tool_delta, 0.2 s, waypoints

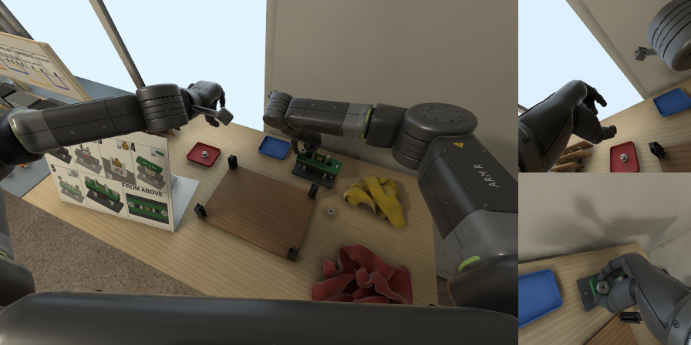R 148 527 452, 0 100 0, 96 0 27, 26, tips 15 27 125, 24 66 125, 6 69 126, -10 43 56, -22 42 51. L -111 372 450, 8 93 35, -24 36 -90, 26, tips 15 -18 125, 15 -75 126, 6 -43 74, -10 -40 66, -21 -39 60. Base. Head 2 55. Camera 624, 0 83 56, 100 0 0

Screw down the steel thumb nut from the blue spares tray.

R500500500500500498500t500500500i500500500m500499500r500498505l500498505 L500500500500500500501t500500500m500500499r500500499l500500500 B500500500
